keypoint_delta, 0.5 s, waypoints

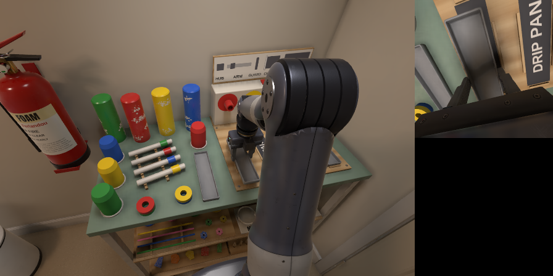R 130 574 497, 0 100 0, 98 0 21, 57. Base. Head -12 44. Camera 637, 0 70 72, 100 0 0

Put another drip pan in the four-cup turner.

R601499546507502502498500502 B500500500
